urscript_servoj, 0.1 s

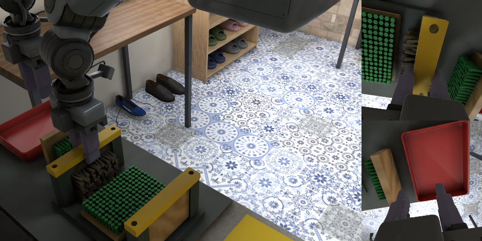R joints -42 133 27 130 -53 9 158, 373 -303 1053, 0 0 -100, 0 -100 0, 42. L joints 113 -16 -127 89 -47 23 -164, 411 -109 1004, 0 0 -100, 0 -100 0, 25. Torso joints 502. Base. Camera 725 386 1488, -62 -51 -60, -63 77 -1
servoj([-0.7388, 2.3128, 0.4660, 2.2632, -0.9230, 0.1551, 2.7548]) # right
rq_move(142) # right
servoj([1.9669, -0.2803, -2.2112, 1.5469, -0.8190, 0.3963, -2.8554]) # left
rq_move(188) # left
set_torso([0.502])
set_base([0.000, 0.000, 0.0000])

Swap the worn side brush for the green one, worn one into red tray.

servoj([-0.7395, 2.3131, 0.4660, 2.2624, -0.9227, 0.1548, 2.7544]) # right
servoj([1.9941, -0.2719, -2.1933, 1.5560, -0.8289, 0.4166, -2.8537]) # left
rq_move(255) # left
